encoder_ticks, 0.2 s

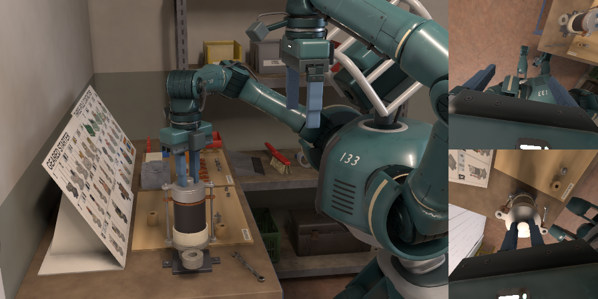R joints 120 21 -96 88 -62 96 -59, 441 -57 211, -1 0 -100, -82 -58 0, 23. L joints 170 37 -117 93 -27 114 -125, 263 187 417, 0 0 -100, 0 -100 0, 110. Torso joints 256. Base. Camera 502 987 625, -13 -94 -32, -99 14 -1
3413,2292,956,3048,1344,3142,1381,23,3986,2468,722,3106,1741,3346,626,110,256,0,0,2048

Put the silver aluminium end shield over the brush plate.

3411,2293,955,3051,1342,3139,1382,16,3986,2468,722,3106,1741,3346,626,110,257,0,0,2048
